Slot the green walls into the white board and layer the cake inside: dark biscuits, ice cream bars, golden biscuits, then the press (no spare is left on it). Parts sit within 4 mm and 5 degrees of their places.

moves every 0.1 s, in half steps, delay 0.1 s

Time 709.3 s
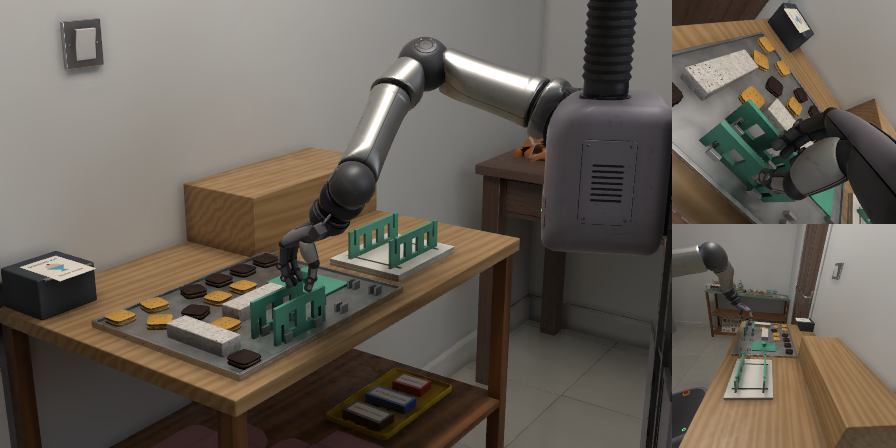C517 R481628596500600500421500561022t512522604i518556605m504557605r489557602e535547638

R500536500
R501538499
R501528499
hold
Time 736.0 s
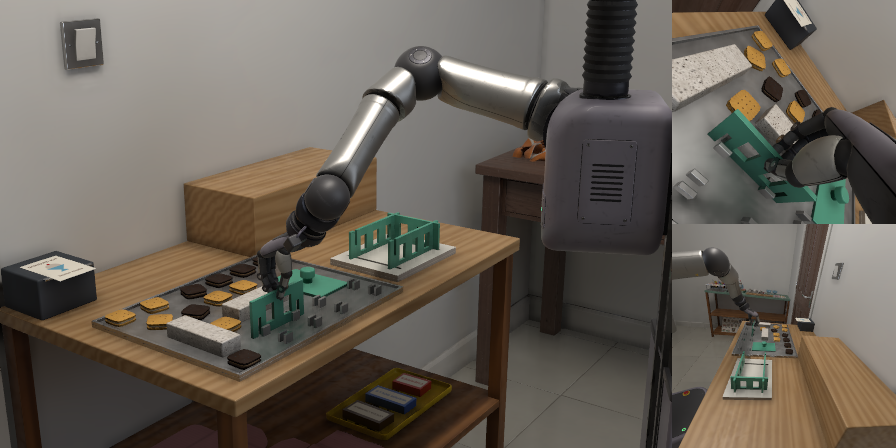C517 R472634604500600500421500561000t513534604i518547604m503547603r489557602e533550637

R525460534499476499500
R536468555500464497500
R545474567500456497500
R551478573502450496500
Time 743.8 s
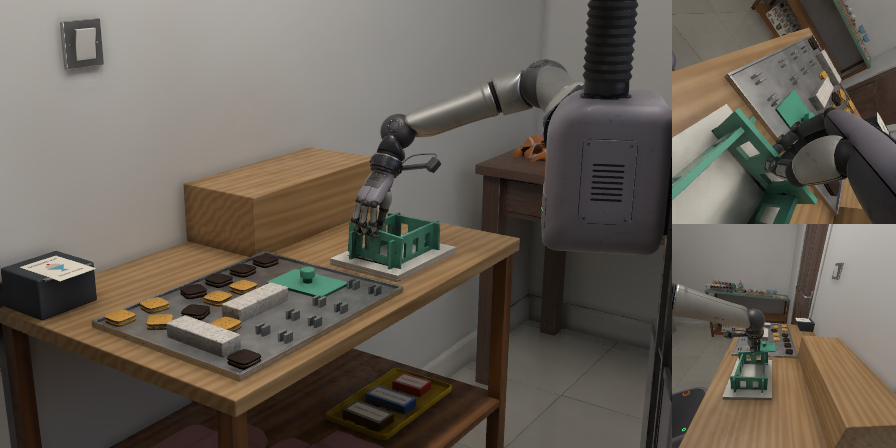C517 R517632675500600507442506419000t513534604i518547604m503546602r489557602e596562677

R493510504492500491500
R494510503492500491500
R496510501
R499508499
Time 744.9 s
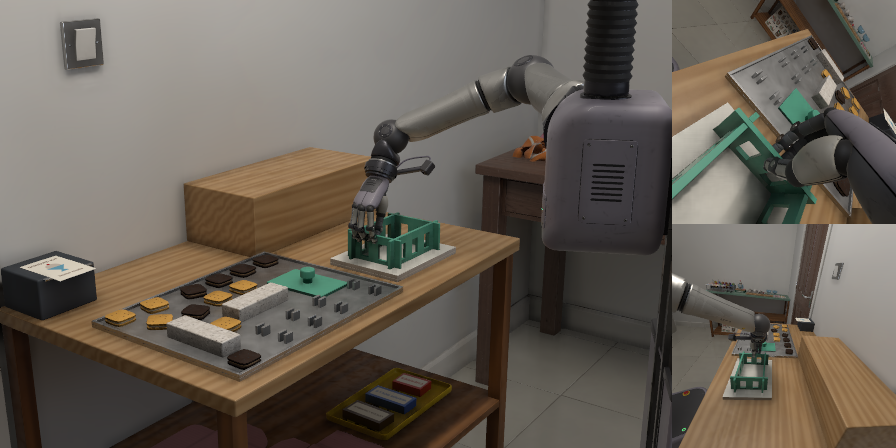C517 R516635676505600502442505419001t513533605i518548604m503547603r489557602e589560677

Rt500497500i500503500m500503500r500504500
R500496500t500496500i500504500m500504500r500505500
R499478499t500490499i500508500m500508501r500505500
R497456503503500503500t500492500i500506501m500506502r500501500
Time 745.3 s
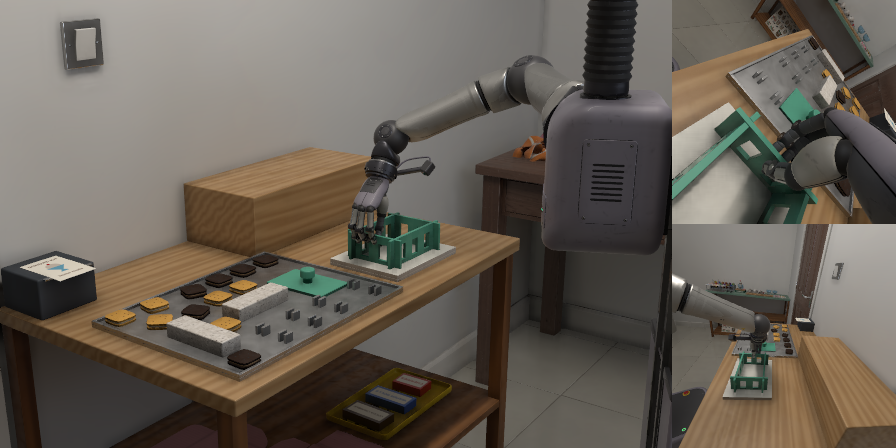C517 R516635676505600502442505419009t513529605i518551604m503550603r489562603e589560677

R485446519508504511500i500503501r500497500
R472448540514508523500i500501501m501502501r500494500
R462464559519512532500
R455482571522514537500
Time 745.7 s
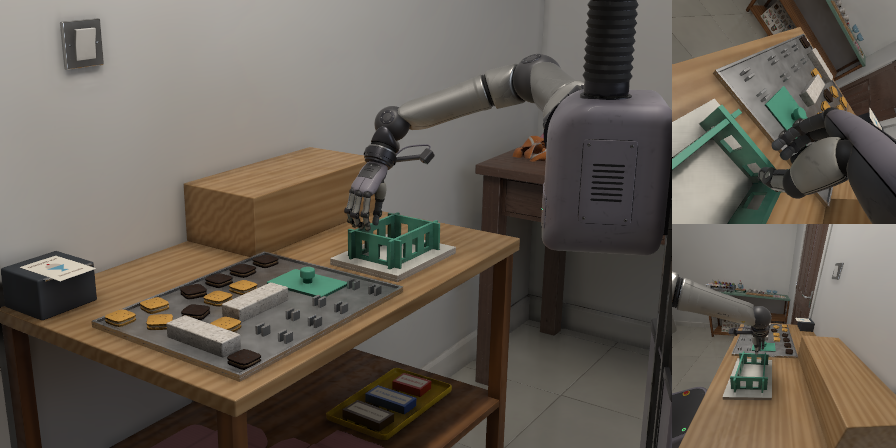C517 R513628680498600506440504420021t513522605i518556605m503556605r489559603e592559677

R452502574525514537500
R453516573525514537500
R462532559523512530500
R474542545516508523500
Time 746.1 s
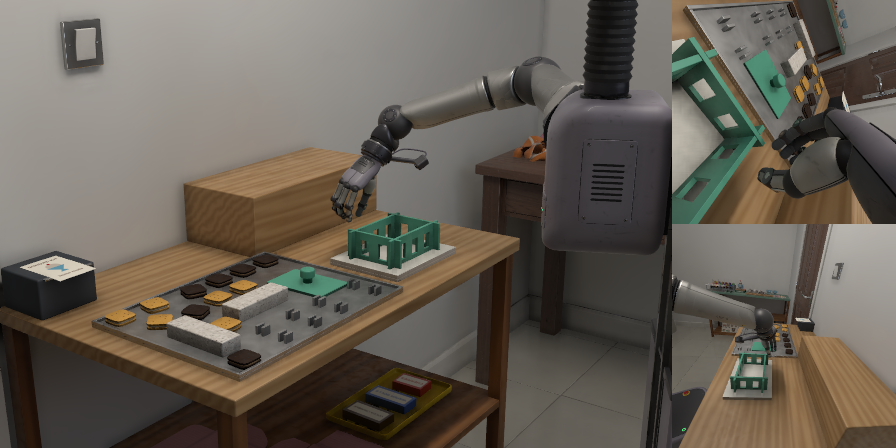C517 R505628691479596519434500425022t513522605i518557605m504557605r489557603e592560677

R484536527511506514500
hold
Rm500500501
hold
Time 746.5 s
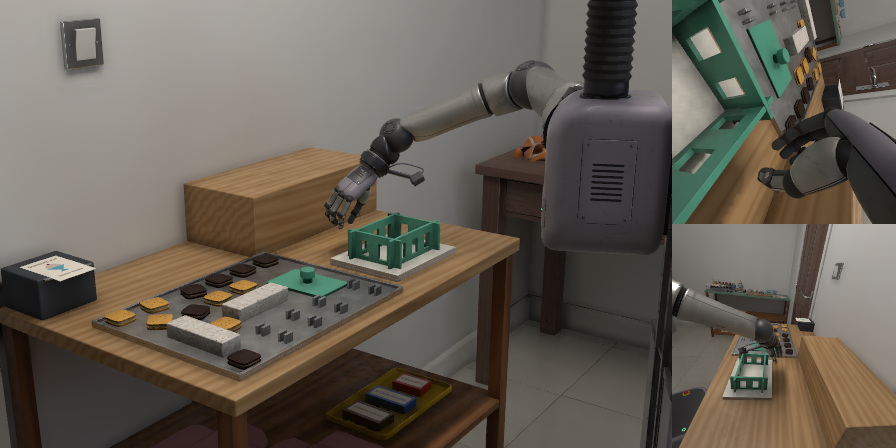C517 R502633696473593525431499427022t513522605i518557605m504557605r489557603e590562677

hold
hold
B503502500
B512508501
B525517502
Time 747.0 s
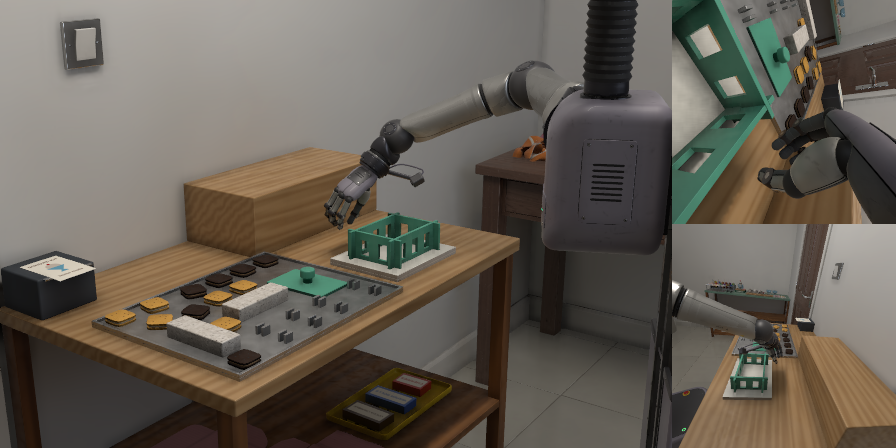C517 R502633696472593525431499427022t513522605i518557605m504557606r489557603e590562677

B537525502
B545531502
B548533503
B546531503
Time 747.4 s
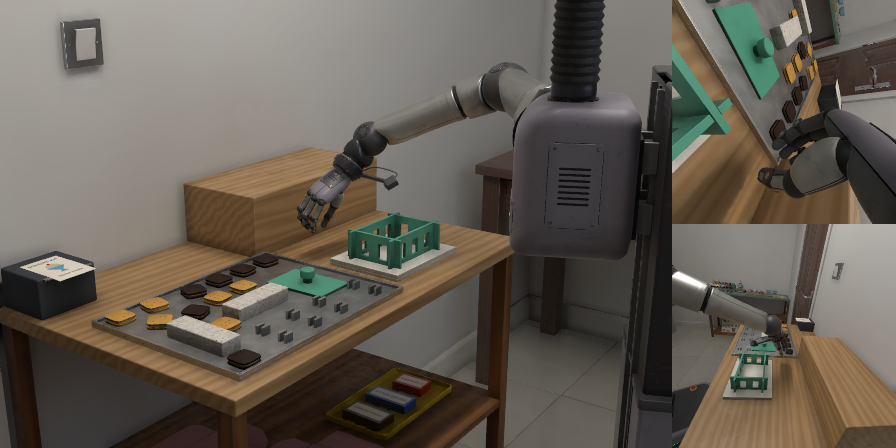C517 R485633689472593525432499427022t513522605i518557605m504557606r489557603e573562671

B540527503
B530521502
B518512501
hold
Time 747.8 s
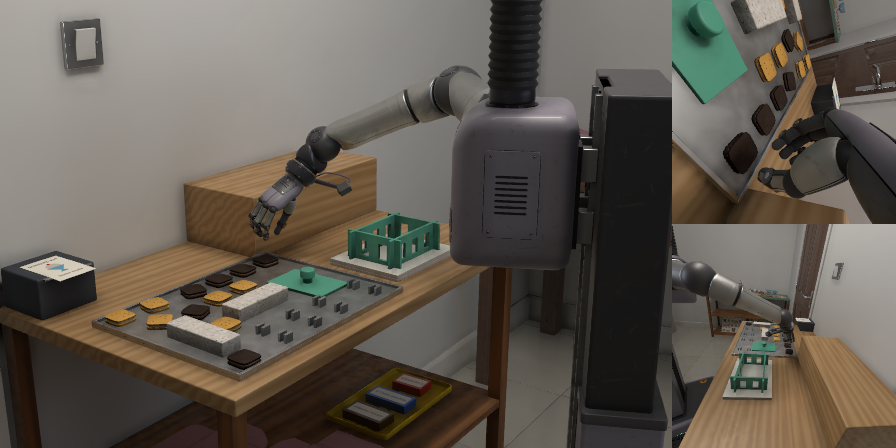C517 R463634681472593525432500426022t513522605i518557605m504557606r489557603e553562663

hold
hold
hold
hold
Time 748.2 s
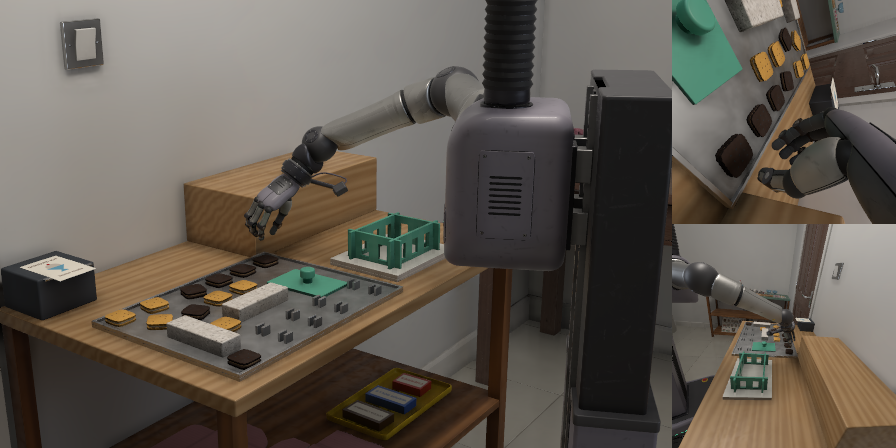C517 R463633681472593525432499426022t513522605i518557605m504557606r489557603e551562662

hold
hold
hold
Ri500501500
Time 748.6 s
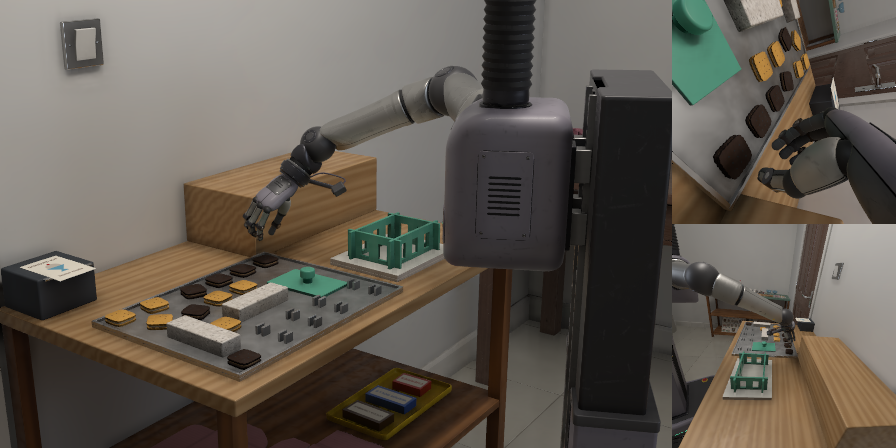C517 R462633680472593525432499426022t513522605i518557605m504557606r489557603e551562662

Rt499494501i499508502m500496497r500498498
Rt499483502i497519502m500484484r501485490
Rt500473500i496527499m501479467r502478475
Rt500473498i496524497m502485465r502479462
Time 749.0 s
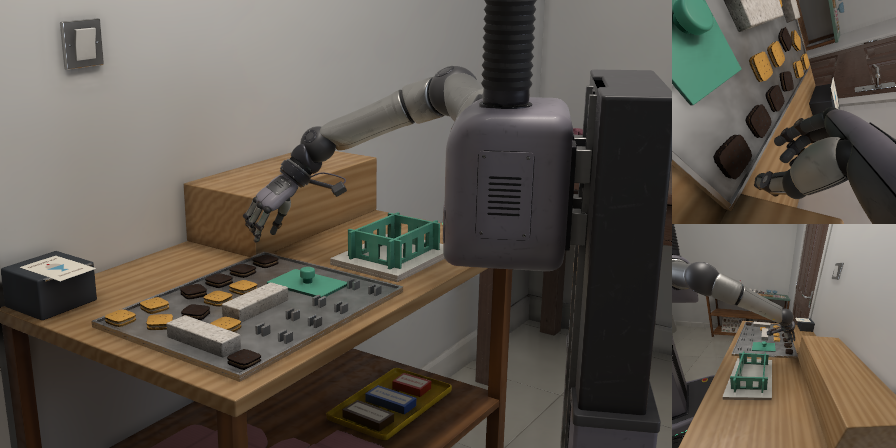C517 R462633680472593525432499426033t512512606i516569608m503546596r490548597e551562662

Rm501496474r501491465
Rm500500487
Rm500501494r500501491
hold
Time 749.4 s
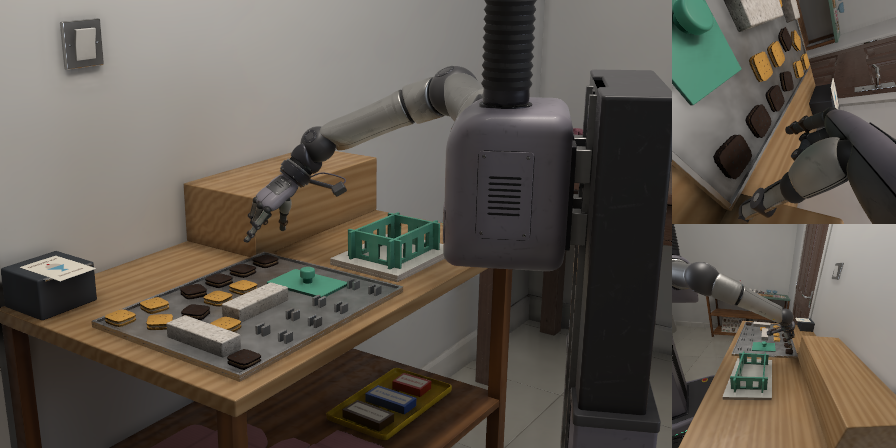C517 R462633680472593525432499426059t512490604i513588604m505537564r491534558e551562662

Rm500500499r500500498
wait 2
R500508497t500505501i499495501
R500518497t500515501i499485501
R500528497t500515501i500485501
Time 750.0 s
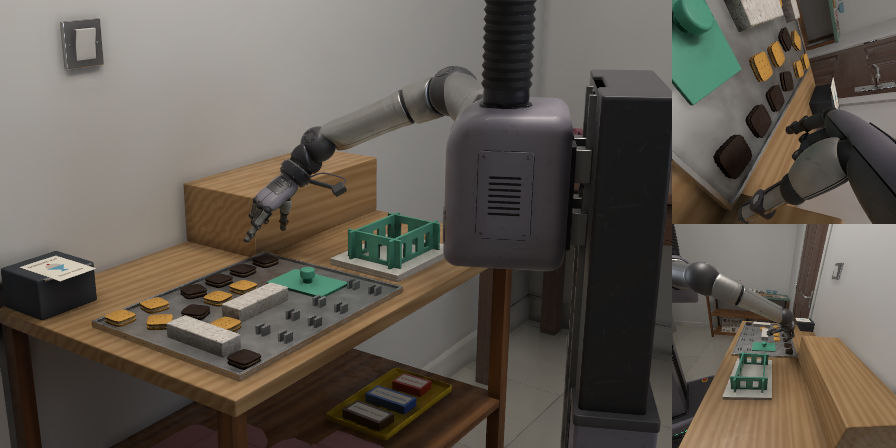C517 R462634680472593525432499426059t512491604i513587604m505537562r491534555e551562662

R502532496t500512500i500488500
R502532496t500502500i500498500
R502530496t501512500i501487500m500500499r500500499
R500520497t500504500i500497500m501500500r501500500
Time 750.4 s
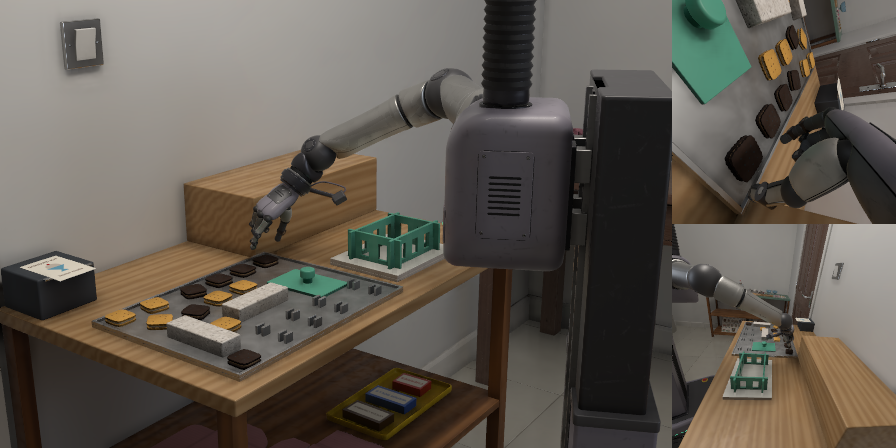C517 R462638680472593525432499426036t512506605i512572605m505537562r491534555e549563662

R500512497t501515499i501487499m500500499r500500499
Rt500499500i500503500m500500501r500500501
hold
hold
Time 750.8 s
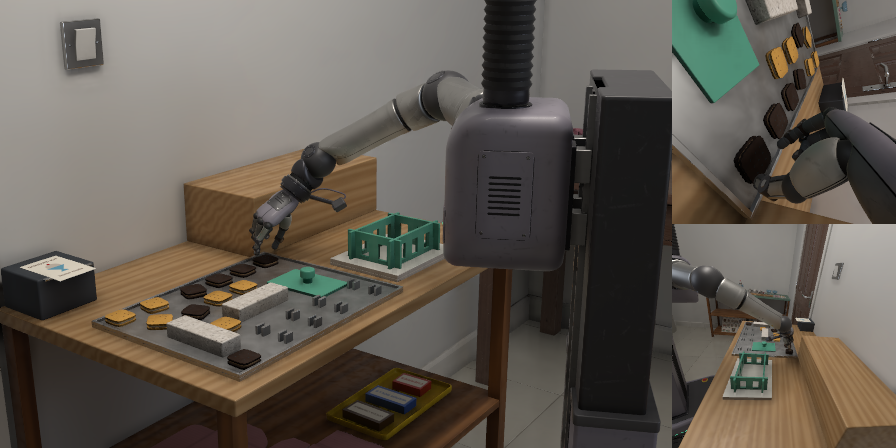C517 R462641680472593525432499426021t513516604i513562605m505537562r491534555e548564662

hold
R500510497501500499500
R500520497
R500528497
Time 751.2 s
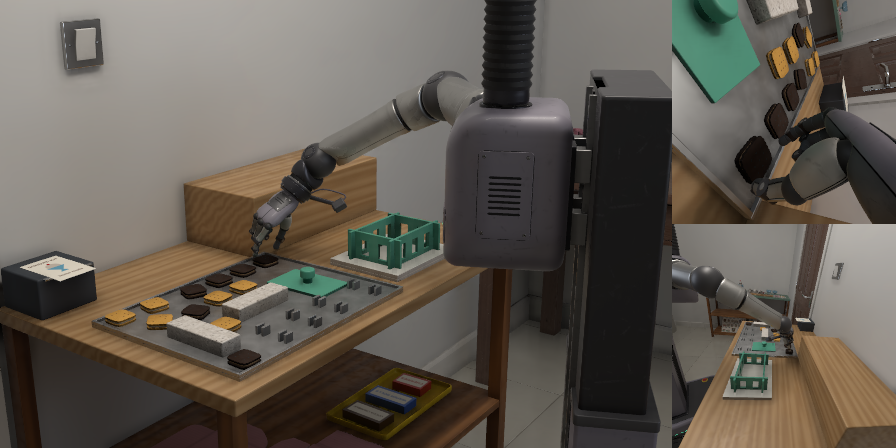C517 R462642680472593525432499426029t513510605i513568606m505537563r491534556e548564662

R500526497
R500518497
hold
hold
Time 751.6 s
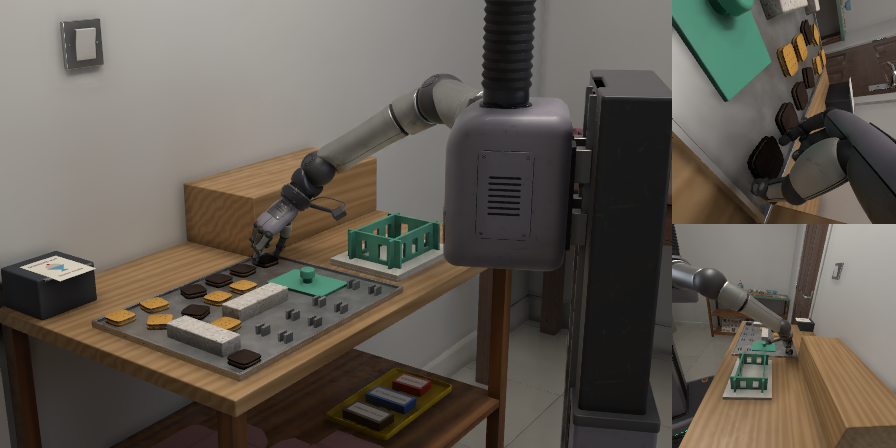C517 R462646680473593525432500426029t513510605i513568606m505537563r491534556e546565662

hold
hold
Rt500505500i500495500
R500500500
hold
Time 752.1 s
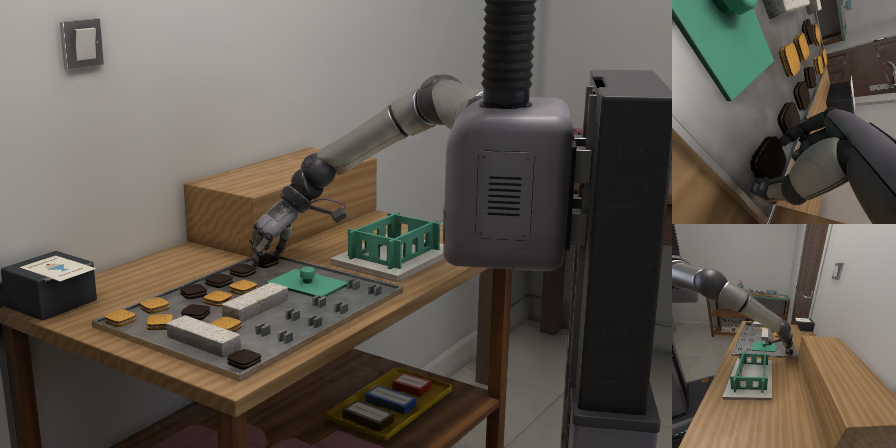C517 R462646680473593525432500426027t513512605i513566606m505537563r491534556e546566662

Rt500501500
Rt500505499i500494499m500500499r500500499
R503494497t500510498i501490498m500500497r500500497
R510476499t500512498i501488498
R525452501m500500497
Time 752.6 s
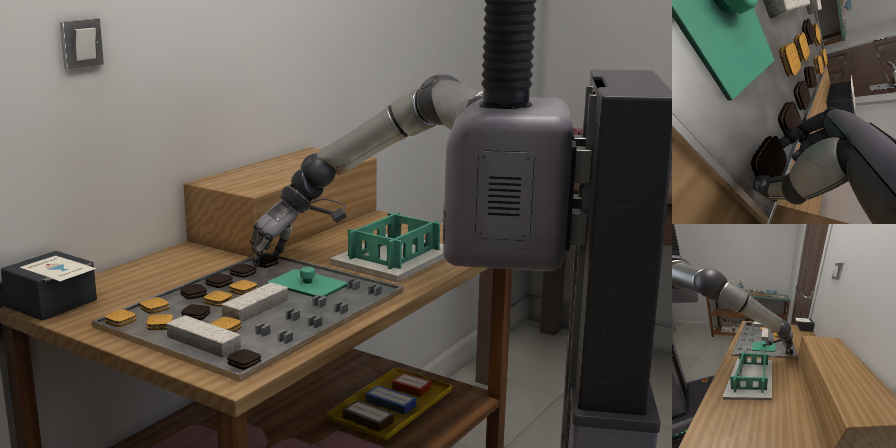C517 R463646680473593525432500426024t513514604i513564605m505537561r491534554e545566662

R554434504t501512498i501488498m500500497r500500498
R582428507500498500500r500500498
R605436508500496500500m500500497r500500498
R619446508e645602472
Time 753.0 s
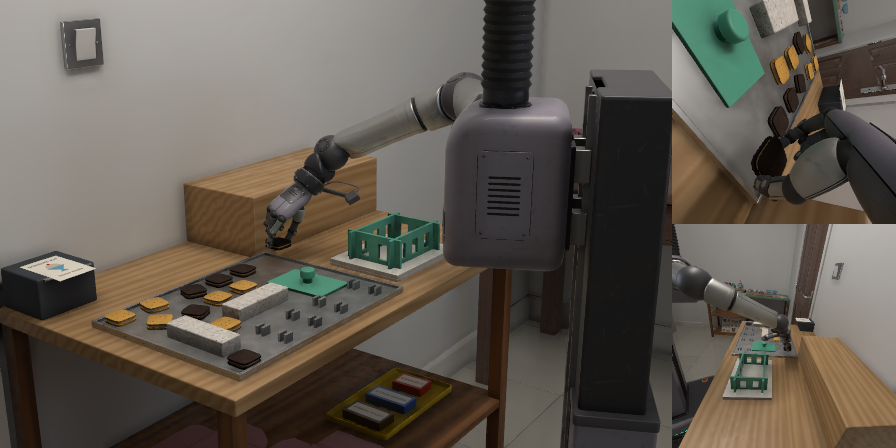C517 R471637681472593525433500426023t513514604i513564605m505537558r491534552e557565663

R627456511500496500500m500500497r500500498
R637460519501498499500
R642464522501498499500
R644468520503496497500m500501498r500501498
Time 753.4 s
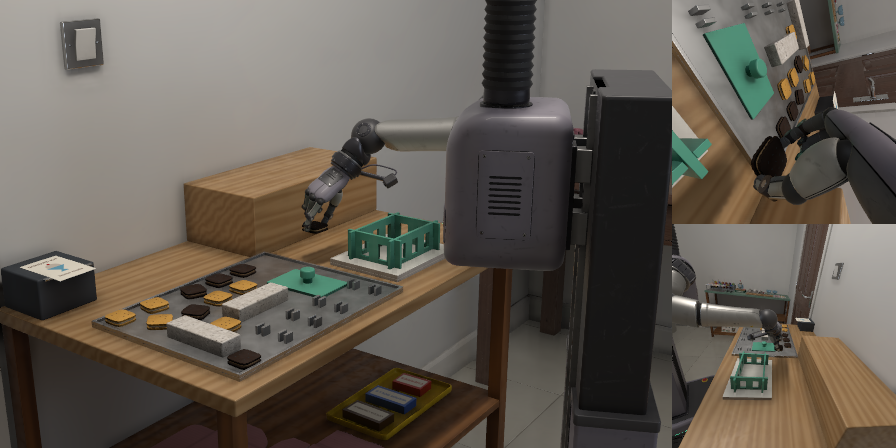C517 R493629684471592524435499424023t513514604i513564605m505537554r491534550e582583656

R640474519
R631482516500496497500e568530449
R610500514e552526456
R585514510r500501499
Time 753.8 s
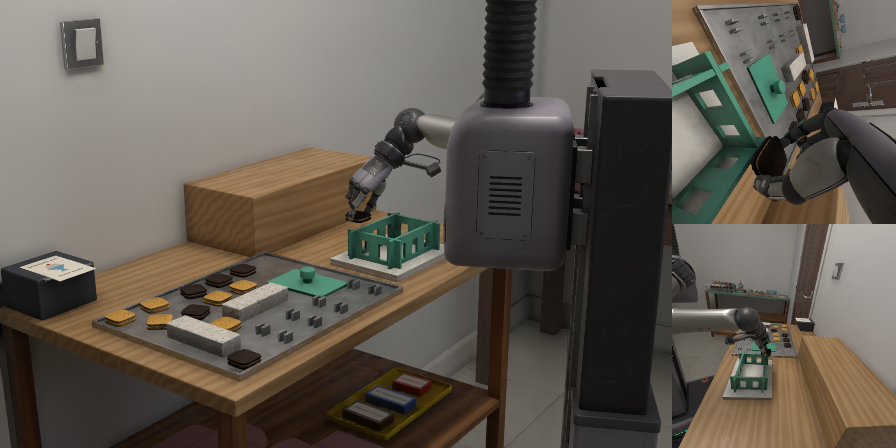C517 R511626687471592525436500423024t513514604i513564605m505538553r491535548e592588649

R552516505500498500500
hold
hold
hold
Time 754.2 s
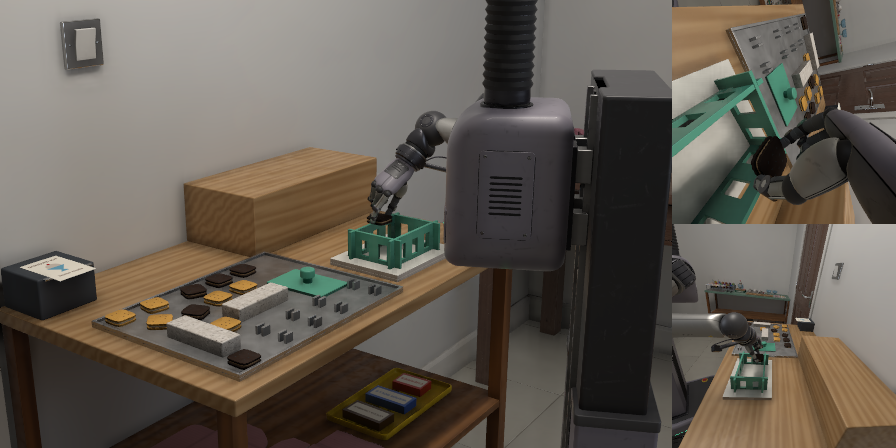C517 R520628688471592524437500423024t513514604i513564605m505538553r491536547e597591645

hold
hold
hold
hold
R497500500
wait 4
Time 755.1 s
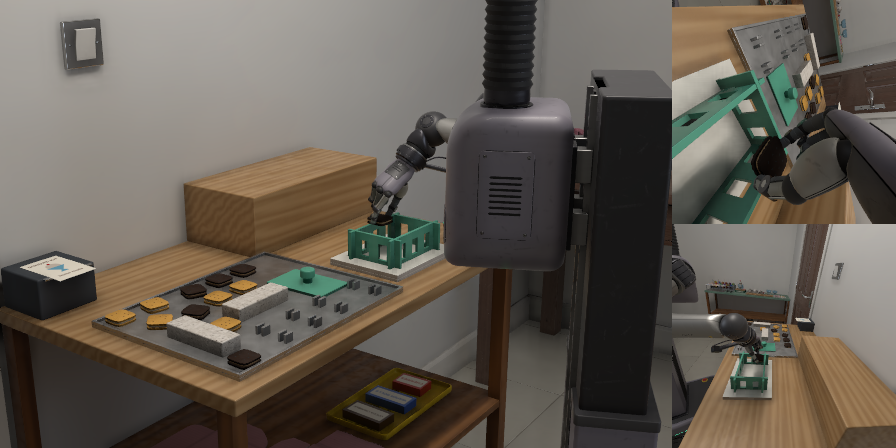C517 R520628688471593524437500423024t513514604i513564605m505538553r491536547e597591645

R501514499500498500500
R501532499500496503500
R500552500
R497564500
R497562500500500500500
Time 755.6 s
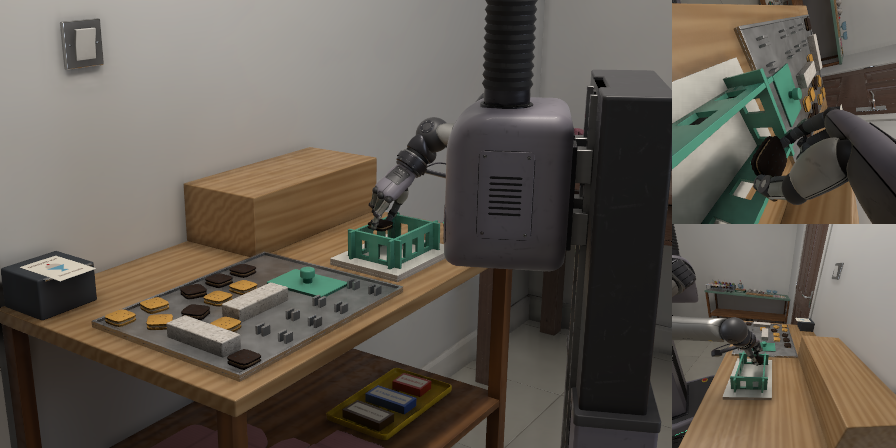C517 R520632688470592523438499422024t513514604i513564605m505538553r491536547e596591645

R497554500
R497542500e492514500
R499532499
R499522499
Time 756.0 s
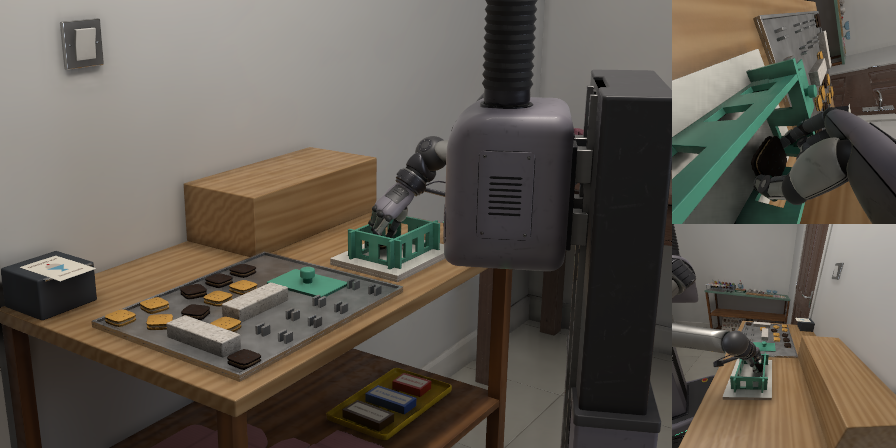C517 R520641688469592523438499422024t513514604i513564605m505538553r491536547e595593645

hold
hold
hold
hold
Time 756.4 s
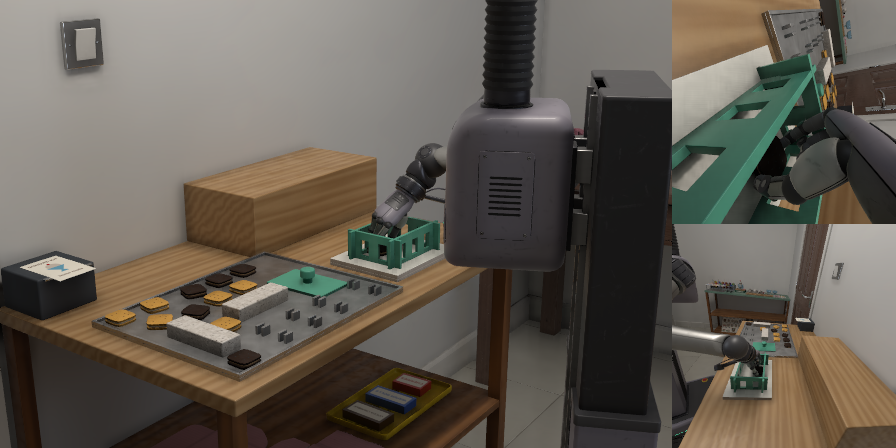C517 R520644688469592523438499422024t513514604i513564605m505538553r491536547e595594645

Rt500509499i501491499
R499500499499500501500t500503500i500497500
R500498500493500513500t500499500i500501500
R503494500485502525500t500498500i500502500
R504490502478502535500t500497500i500503500
R504488502478504538500t500497500i500503500
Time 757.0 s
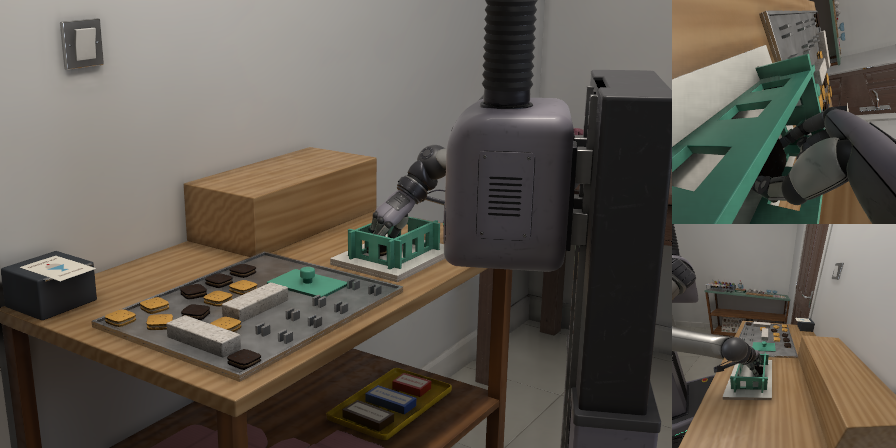C517 R520644688465591520438494422027t513513605i513566605m505538553r491536547e595596644

R503492500482502528500i500502500
Rm500499504r500499504
Rm500500505r500498505
R499498499m500500505r500498506
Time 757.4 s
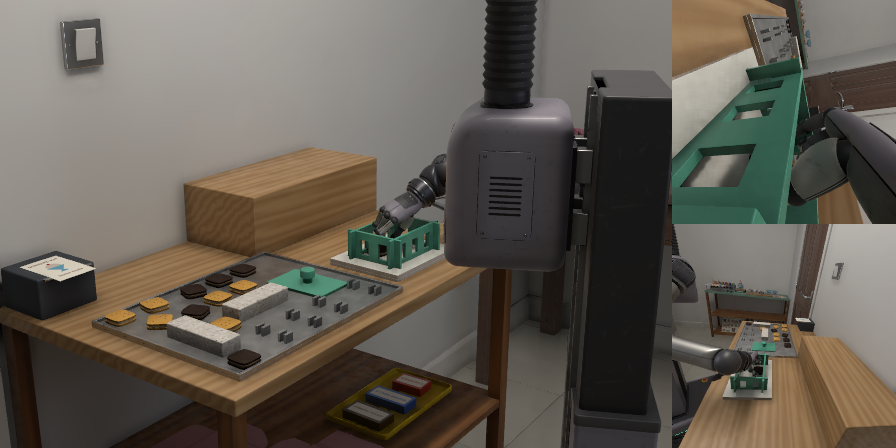C517 R520643689451586512439475424030t512510605i513568605m505537554r491536548e594600642

Rm500500505r500499505
Rm500500504
R499498499499500501500t500504500i500496500m500499504r500500502
R496500496494500506500t500505500i500495500
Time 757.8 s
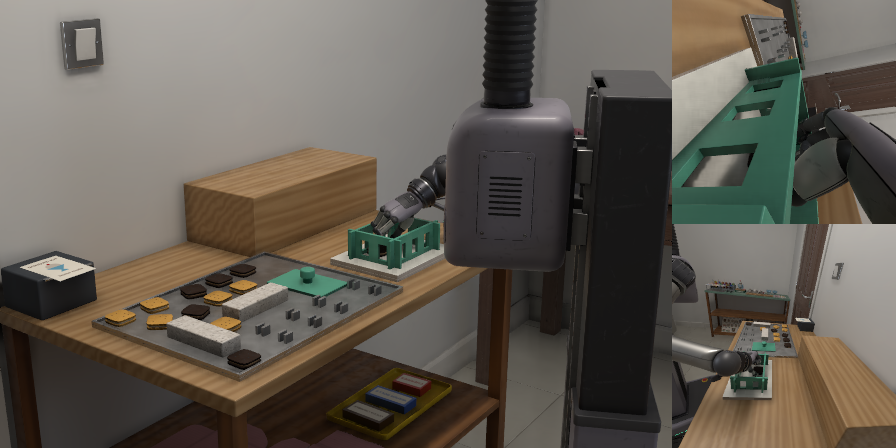C517 R520643689450586511439474425030t513510605i513568605m505537560r491534554e594600642

R492500491487500510500t500505500i500495500
R489500486486500511500t500505500i500495500
R488500484486500511500t500504500i500495500
R488498484490500510500t500504500
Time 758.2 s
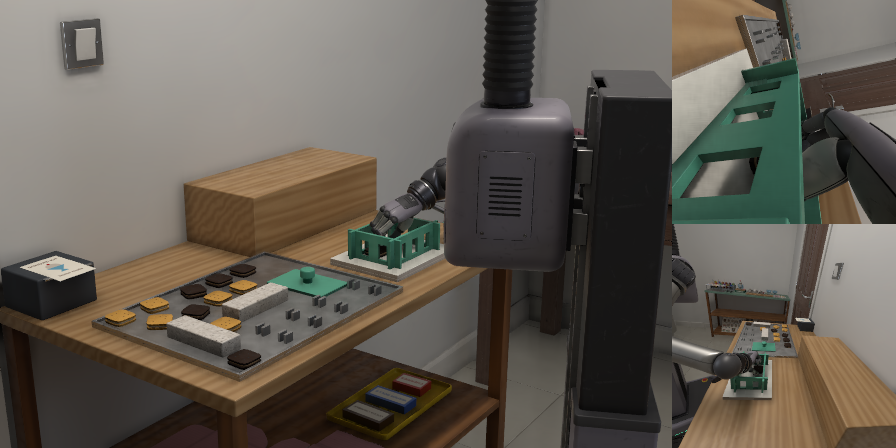C517 R519643688447584507440468426022t513515605i513563605m505536562r491534555e593601642

R489498486t500502500
Rt501507499i501493499m500500498r500500499
Rt500502500i500497500m500501500r501500500
Ri500501500r500500501
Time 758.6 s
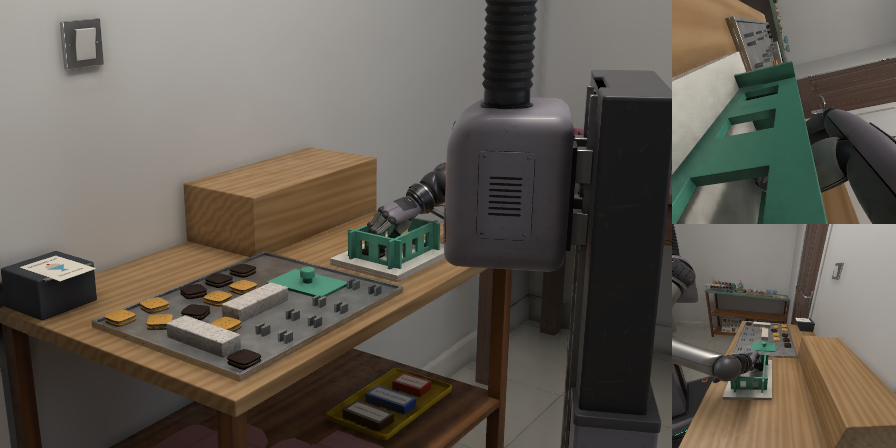C517 R517643685443582503442463428016t513519604i513559605m505536562r491534555e592602641

Rm500500501r500500501
hold
hold
R500498500
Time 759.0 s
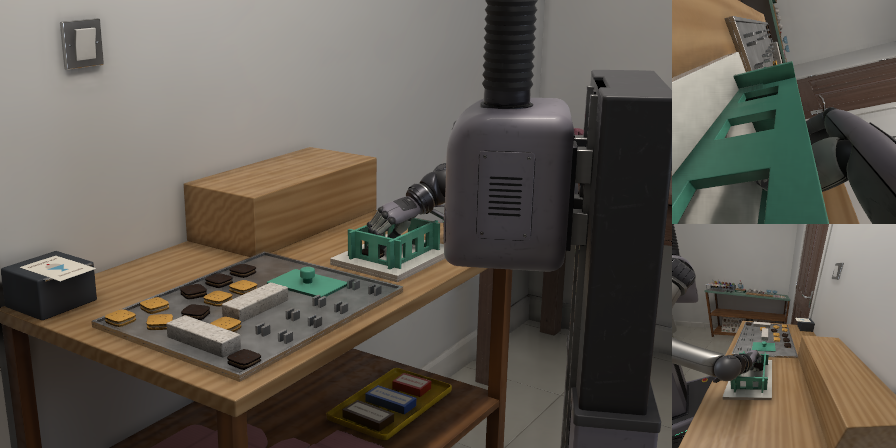C517 R517643685443582503442462428016t513519605i513559605m505536562r492534556e592602641

R503492503
R503476503e501496501
R501454501e506492500
R496428498501500499500e511484503
R486408497e511476509
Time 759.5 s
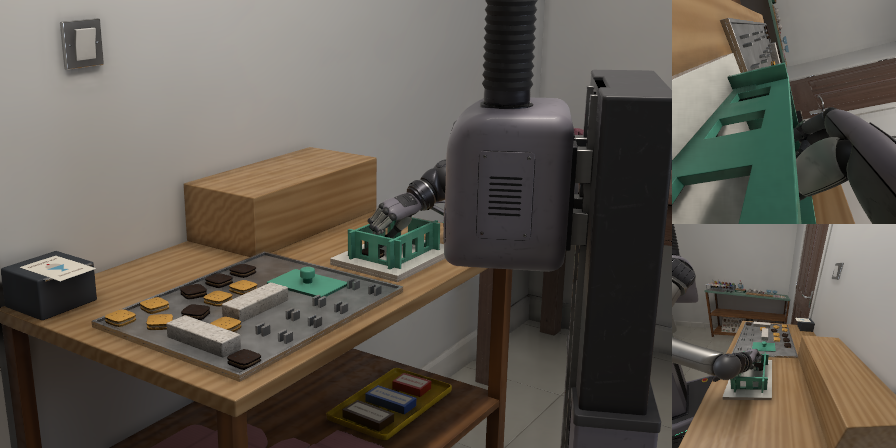C517 R518640686443582503442462428016t513519605i513559605m505536562r492534556e593602641

R461408488504498493500e502470517
R431422480507498490500
R400458471509496486500
R381492465513496485500
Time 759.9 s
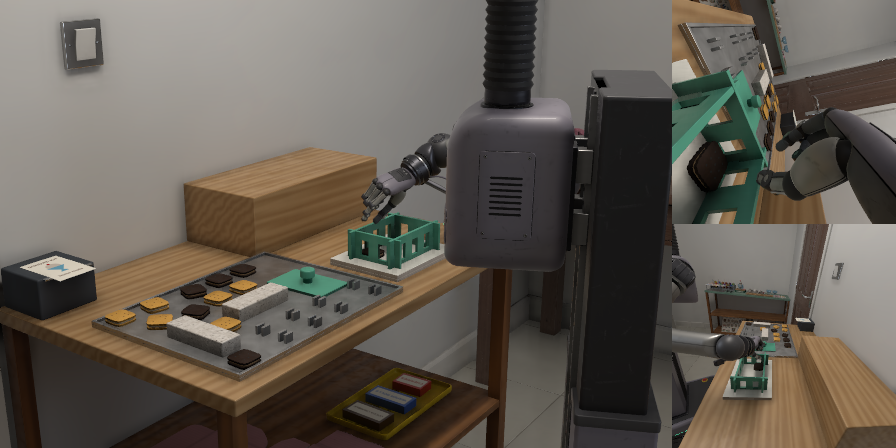C517 R513627685445584504441466427016t513519605i513559605m505536562r492534556e593598644

R371520460515496483500
R367532459515496483500e432462554
R365538457515494483500e415452559
R368538460513494485500
